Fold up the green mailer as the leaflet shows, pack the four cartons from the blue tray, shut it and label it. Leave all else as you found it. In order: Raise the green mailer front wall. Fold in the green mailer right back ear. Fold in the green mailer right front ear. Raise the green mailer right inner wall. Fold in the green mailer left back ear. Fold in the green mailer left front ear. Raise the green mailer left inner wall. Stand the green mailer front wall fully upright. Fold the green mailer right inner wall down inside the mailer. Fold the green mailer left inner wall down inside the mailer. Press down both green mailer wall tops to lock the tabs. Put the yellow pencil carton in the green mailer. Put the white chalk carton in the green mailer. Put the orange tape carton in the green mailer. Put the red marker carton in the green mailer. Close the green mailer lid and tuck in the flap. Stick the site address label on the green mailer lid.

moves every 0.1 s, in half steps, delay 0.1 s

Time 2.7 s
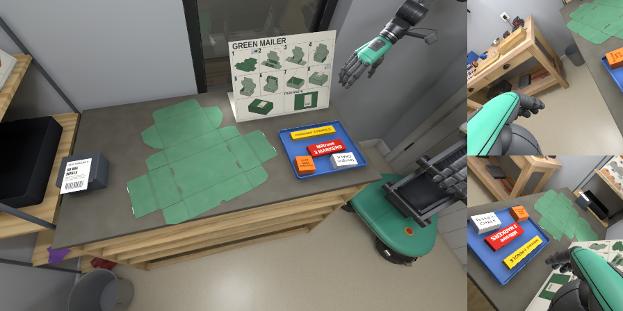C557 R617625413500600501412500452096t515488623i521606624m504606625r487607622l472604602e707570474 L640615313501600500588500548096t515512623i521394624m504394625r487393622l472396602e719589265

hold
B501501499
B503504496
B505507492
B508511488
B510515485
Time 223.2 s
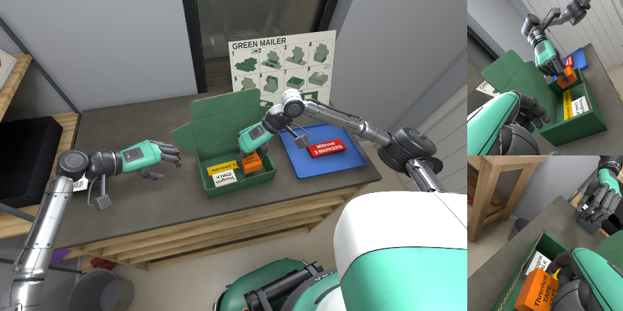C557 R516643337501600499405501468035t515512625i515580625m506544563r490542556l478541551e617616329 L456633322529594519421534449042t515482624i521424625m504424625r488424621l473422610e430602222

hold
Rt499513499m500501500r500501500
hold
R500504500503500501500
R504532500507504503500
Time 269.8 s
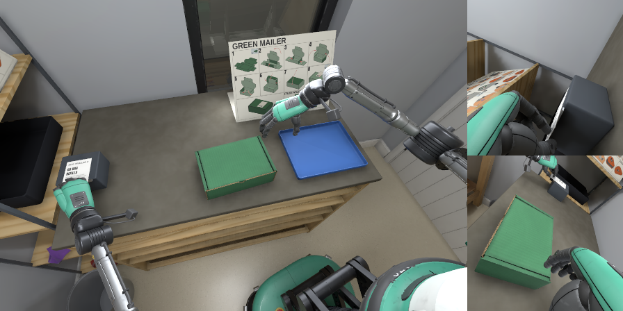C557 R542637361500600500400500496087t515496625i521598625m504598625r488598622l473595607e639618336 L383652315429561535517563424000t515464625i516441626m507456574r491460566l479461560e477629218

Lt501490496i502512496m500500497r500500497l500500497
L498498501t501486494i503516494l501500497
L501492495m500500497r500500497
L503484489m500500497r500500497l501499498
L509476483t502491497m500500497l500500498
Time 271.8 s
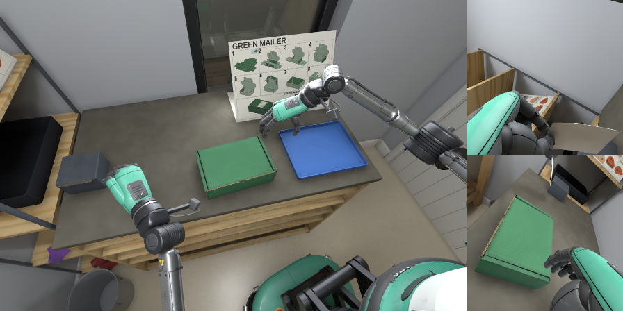C557 R542637361500600500400500496087t515496625i521598625m504598625r488598622l473595607e639618336 L433624313426554539517572433000t516458623i517447624m507455563r490457556l478458551e488643198

L603504531510498501500t501498500m500500501l501500501e539552537
L603506531510498501500i500502499r500500501
L603506531508498502500
L603504531509498504500m500500501l500501501
L605506530509498504500i500503499
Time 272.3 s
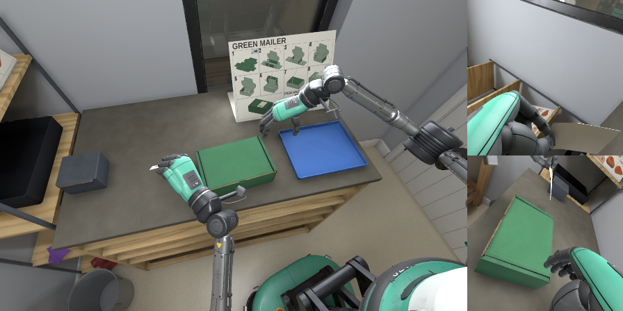C557 R542637361500600500400500496087t515496625i521598625m504598625r488598622l473595607e639618336 L464625323423548542516578440000t516459623i517447624m507455564r490457557l478459552e502659211

L604508529508498502500e555536541
L602508530508498502500e555528541
L601506532510498501500t501497499i501504499e558526542
L603506531510498501500t501498499e559522544
L603508531509498504500e557518540
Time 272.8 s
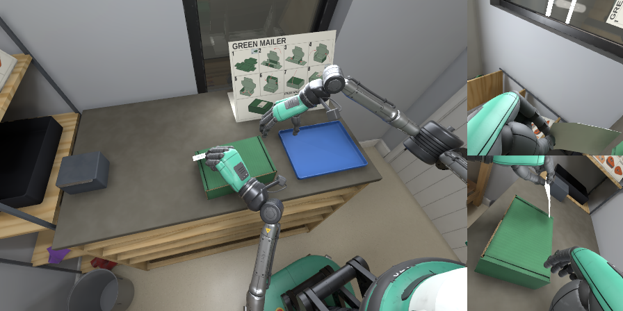C557 R542637361500600500400500496087t515496625i521598625m504598625r488598622l473595607e639618336 L489627330422544545516583447000t516459623i517447625m507455565r490457557l478459552e515666221

L603508531509498504500t501497499i500503499e551512542
L595506529508498502500e524500544
L560504518t501495499i500504499e504494530
L520500506t501494498i501506498m500500499l501499500e497496511
Lt501495498i501505498r500500499l500499499
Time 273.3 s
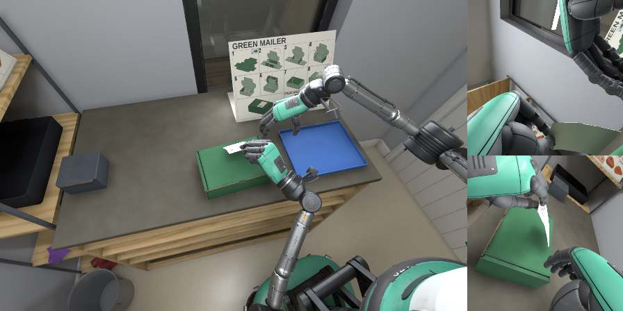C557 R542637361500600500400500496087t515496625i521598625m504598625r488598622l473595607e639618336 L511628337420539546515587452000t516459623i517447625m507455565r490457557l478459552e524668231

Lt501497499i501503499
Ll501500500
Li500503499m500500501r500500501
R488500496500498496500 L502510499501502502500l501501501
R466498486494494487500 L506528499503504501500
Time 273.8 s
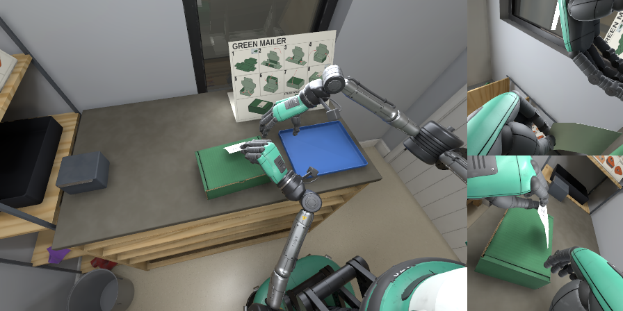C557 R542638361500600500400500496087t515496625i521598625m504598625r488598622l473595607e639618336 L511628337420539546515587452000t516459623i517447625m507455564r490457557l479459552e524668231

R448498480491490482500 L509540499503504501500
R443500479492490479500 L507540496503504501500
R444504478494492483500 L506536491
R447508478494494487500 L507532489
R448514480496498493500 L506530487501500502500
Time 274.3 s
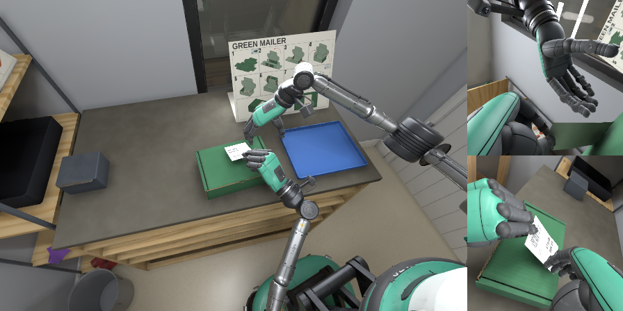C557 R527639355518598493402517487087t515496625i521598625m504598625r488598622l473595607e616610332 L513639335422537549513588454000t516459623i517447625m507455565r490457558l479459552e524669224

R449520482 L503528486
R461518486 L504526488
R481508493 L504524491503500501500
R497504499 L503520493
R501512502
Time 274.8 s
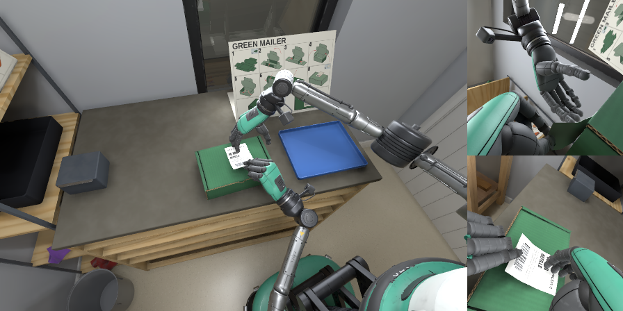C557 R519642352519598492402517487087t515496625i521598625m504598625r488598622l473595607e608609329 L514646333421536550512589455000t516459623i517447625m507455565r490457558l479459552e523669220

R500516500
R500518500
R503514493
R508506479e520508509
R511502468 L499498503
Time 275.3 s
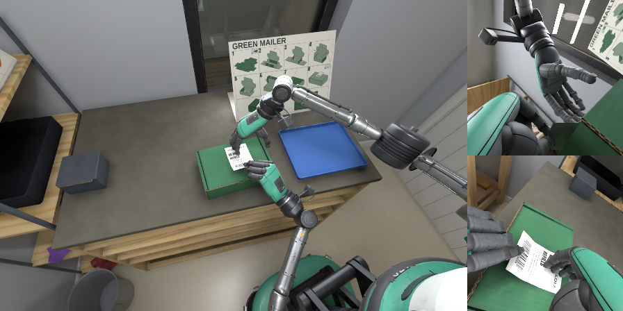C557 R520646351518598492402517487087t515496625i521598625m504598625r488598622l473595607e609611329 L514646333421536550512589455000t516459623i517447625m507455565r490457558l479459552e523669220

R512500465
R509500472 L499500503
hold
hold
hold
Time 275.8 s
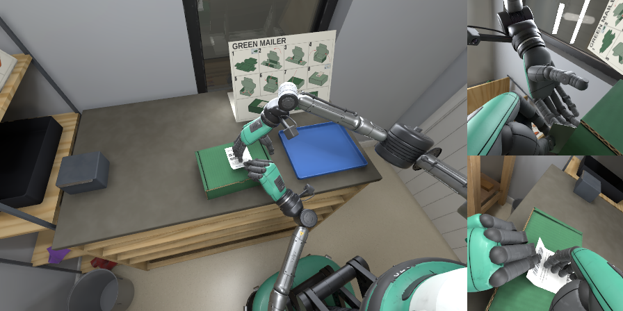C557 R522646345518598492402517487087t515496625i521598625m504598625r488598622l473595607e614614331 L514646333421536550512589455000t516459624i517447625m507455565r490457558l479459552e523669220

R502510499 L500498500t500498499i500502499
R502516499 Lt499500500i500501500
R502516499m501501500 L501496497t500501500i500499500
L500496496t500501500i500498500
Rm501502501 L501496495t500501500i500497500
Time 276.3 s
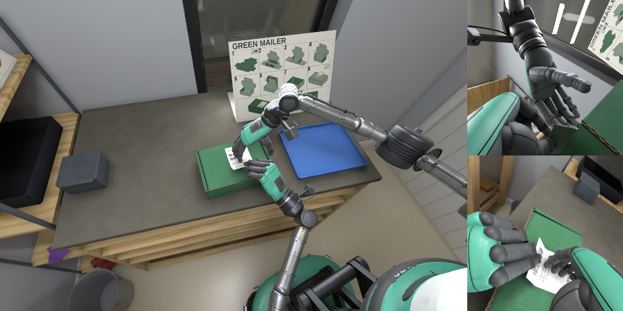C557 R522646345516598492402515487086t515496625i521598625m504597624r488598622l473595607e614614331 L514646333421536550512589455000t517462624i517447625m507455565r490457558l479459552e523669220

L503496493t499502499i499496500
Rm500503502 L502496492t498505499i499494500m500500502r500501503l500501502
L502496492t497505499i499494500m499499504r500502504l500501503
Rm500504502 L504494491i499495501m499501506r500500504
Rm500505502 L504494488t495501500m500500504r500499503l500500502
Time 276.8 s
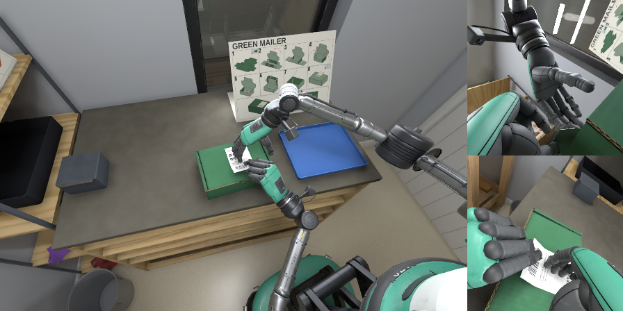C557 R521646345516598492402515487086t515496625i521598625m505596625r488598622l473595607e615615331 L515645331421536550512589455009t518471624i515439625m506455569r490459562l478460555e523669219

L504496488m500500502r500500502l500500502
Rm499506501 L504498488t494497499m500500502r500500502
L504498488l500500502
Rm498506501 L504494484t494496499m500500502r500501501
Rm498507501 L495494480500506493500t500498500m500500502r500501501l500500502e482496478
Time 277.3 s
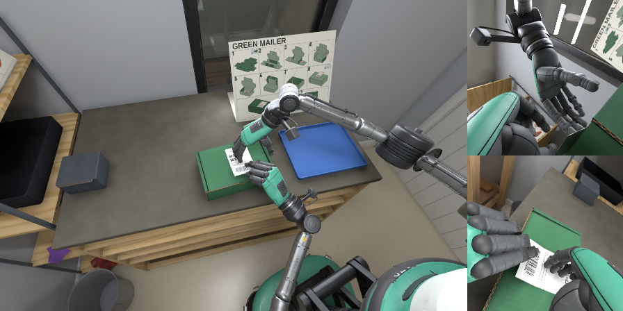C557 R522646344516598492402515487087t515496625i521598625m505597625r488598622l473595607e615615331 L516644328421535550511589455008t512470624i515437626m506456573r490458564l478460558e523669216

Rm498507501 L484494477501514486500t502499501l501500501
L471494483504520479500m500501501r500501501
Rm498507501 L462492488506524475500t502500500l501500501
L459492490505528474500
Rm497507500 L457492491502528473500
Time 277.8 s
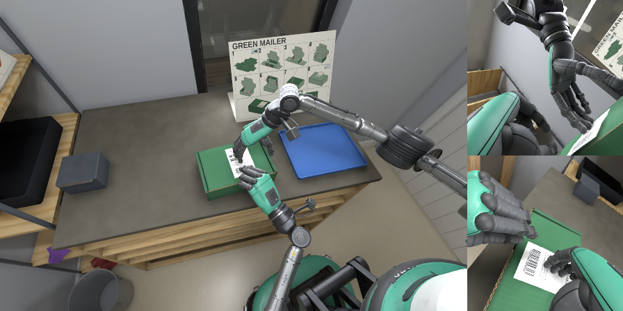C557 R522646344516598492402515487087t515496625i521598625m505597626r488598622l473595607e615615331 L509643324440547565520587455006t515469624i515438626m506456574r490460566l479461560e512664204

Rm497508500 L453494500501528474500
R500516504 L450498509497530476500e429444468
L445502529490530483500e418434489
L438504544481530488500
Rm498508500 L436504553478530490500
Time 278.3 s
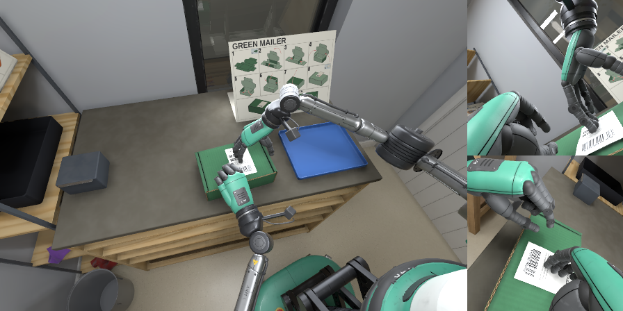C557 R522646344516598492402515487087t515496625i521598625m504598625r488598622l473595607e615615331 L498643327467559574523581446006t515469624i515438626m506456574r490460566l479461560e497653198

Rm498508500 L438506552478528490500
L455510534484520493500
L475514517492510498500
Rm499504501 L489520509496504500500
Rm499502501 L492518510497502499500
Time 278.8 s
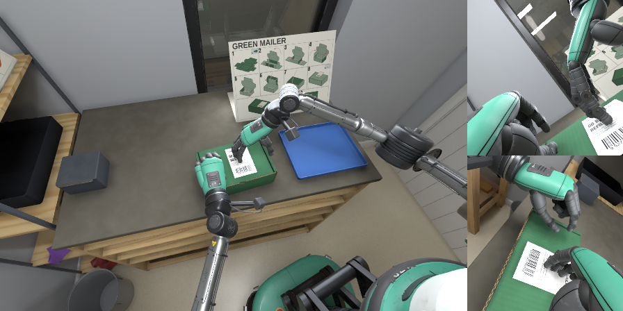C557 R522646344516599493402514487090t515496625i521598625m503604624r488598622l473595607e615615331 L487646336483570569517571432006t515469624i515438626m506456574r490460566l479461560e483637203

Rm500500502 L492520510497502499500
Rm500498502 L492518510497502499500
Rm500497502 L492510507497502499500
Rm500496502
Rm500495502 Lt499503501
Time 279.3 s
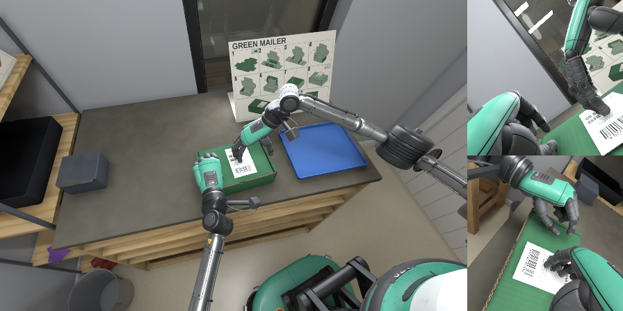C557 R521646344515599493402514487090t515496625i521598625m503603625r488598622l473596607e615615331 L486648337485572568516570430004t516466624i515438626m506456574r490460566l479461560e482637204

Rm500494501 L499506503t498504501
R501514502m501494501
R491510494m501493501 Lt498505501
R483506487m501493502 Lt498506501
R474506488m502494501
R470506497m502498501 Lt499507502
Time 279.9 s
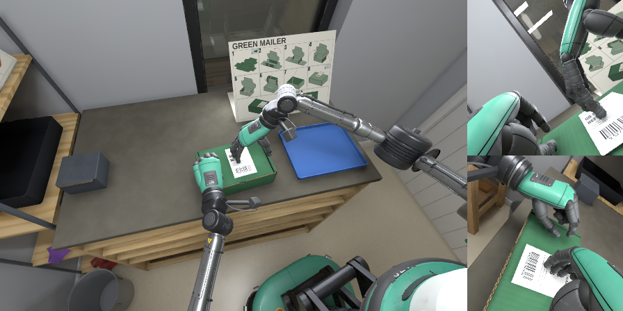C557 R519646343516598492402515487085t515496625i521598625m503595626r488598622l473596607e611614330 L486648337485572568516570430004t515466624i515438626m506456574r490460566l479461560e482637204

R475506517
R486504534m501506500 Lt499508502
R508504537501500497500m500507500
R529504529m499507500
R540506523m498505500 Lt498509502
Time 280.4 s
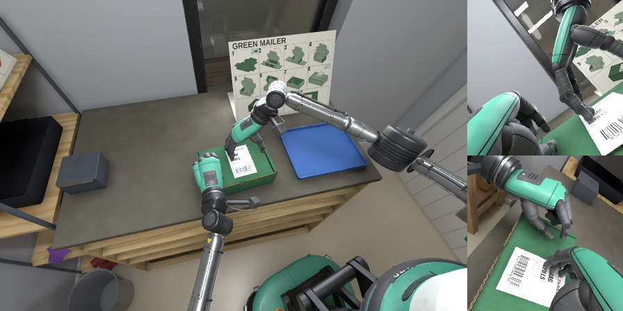C557 R515646348518598492402517487086t515496625i521598625m506595626r488598622l473596607e606611327 L486648337485572568516570430004t516466624i515438626m506456574r490460566l479461560e482637204

R544506518 Lt497510502
R546506510m497498500
R541508499m498496501e543510516 Lt497510501
R531508481e536508513 Lt498511501
R522508466m500495501
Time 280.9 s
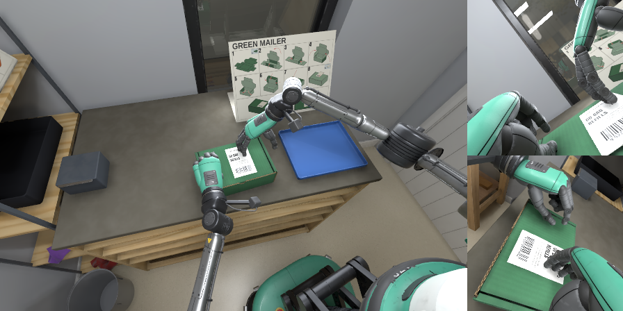C557 R526646350517598493402516487089t515496625i521598625m503602625r488598622l473596606e617614332 L486648337485571568516570430005t515467624i515438626m506456574r490460566l479461560e482637204

R516508457m501495501
R514508454m501496501 Lt498511502
R514508454m502497501
R511506456
R496506463 Lt498512502
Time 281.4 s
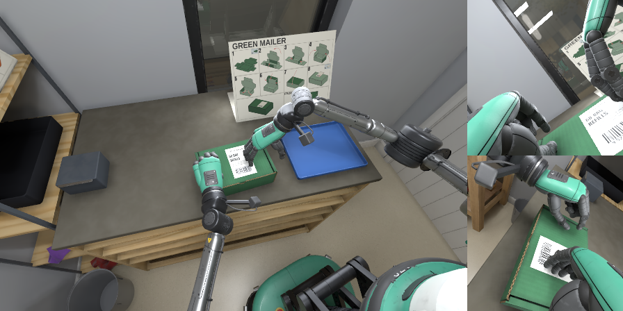C557 R530646340517598493402516488086t515496625i521598625m503596626r488598622l473596606e624618334 L486648337485571568516570430005t515468624i515438626m506456574r490460566l479461560e482637204

R479506468m502501500
R465506477 Lt498512502
R457504484m501504500
R454504486m500506500
R457504486m500507500
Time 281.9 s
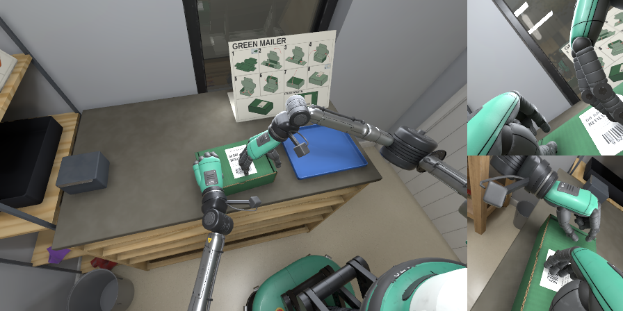C557 R525647333518598493402517487085t515496625i521598625m505593626r488598622l473596606e619618332 L486648337485571568516570430006t515468624i515438626m506456574r490460566l479461560e482637204

R473504490m500507500 Lt498513502
Rm499508500
hold
Rm499507500
R497500502t500498500i500503500m499509499r500503500l499504498 L497504499t498516502i500497500
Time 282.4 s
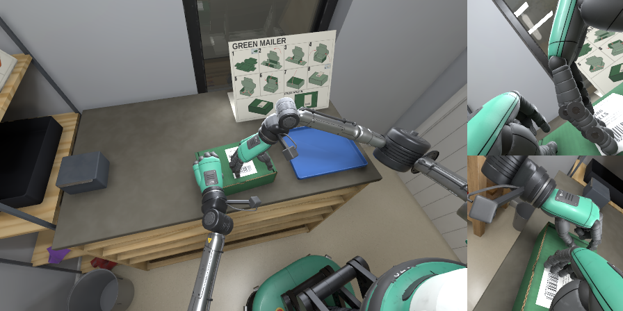C557 R520647331518598493402517487087t515496625i521598625m504597625r488598622l473597606e614617330 L486648337485571568516570430006t515468624i515438626m506456574r490460566l479461560e483637204

R500478504t500492499i500508499m499516499r500507500l499507496 L495482499497502499500t498523501i500491500
R511452510500500500500m500515498r500507500 L491460496494506501500t498530499i500486500
R537444527500502507500m500503500r500505500l500506497e538482521 L484456493490518506500t499532497i500484500
R561454543501504513500m500495501 L475464489488528507500t501519497i500483500
R566466547503504512500 L472476489487526506500t502506500i500483500
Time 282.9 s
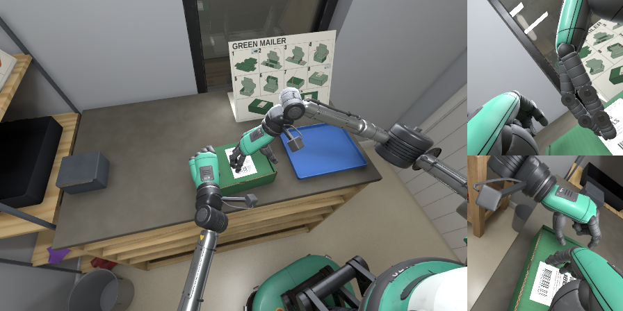C557 R522639333516598493402515488096t515488623i521606624m504613624r487606622l472601604e617614332 L483642337488574566510567427042t513497624i515424626m506456574r490460566l479461560e478627204

R556476539502502511500 L473482490489520504500t501502501i500483500
R547480535501502509500 L475488489490518503500t501506501i500484499
R545480531501502509500 L472490489491518501500t500507499i500488498
R545480531502502508500 L476488491492518502500
R546482533502502508500 L480486494492516502500
